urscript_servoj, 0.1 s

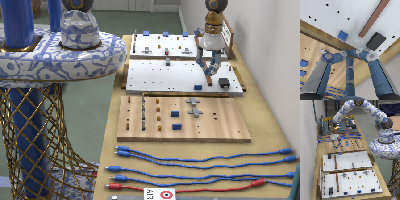R joints -4 41 -20 98 18 44 -25, 535 -92 97, -1 0 -100, 100 -1 -1, 2, tips 0 -7 146, 8 4 146, -10 5 146. Torso joints 587. Base. Camera 302 -1434 681, 1 88 -47, 100 0 2
servoj([-0.0620, 0.7161, -0.3418, 1.7191, 0.3190, 0.7707, -0.4297])
rq_move(251)
set_thumb([0.000, -0.007, 0.146])
set_index([0.008, 0.004, 0.146])
set_middle([-0.010, 0.005, 0.146])
set_torso([0.587])
set_base([0.000, 0.000, 0.0000])

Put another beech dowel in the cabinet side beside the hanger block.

servoj([-0.1183, 0.8131, -0.3343, 1.5280, 0.3178, 0.8638, -0.3243])
rq_move(255)
set_thumb([0.000, 0.002, 0.141])
set_index([-0.003, -0.001, 0.139])
set_middle([0.002, -0.001, 0.139])
set_base([0.000, 0.000, 0.0001])
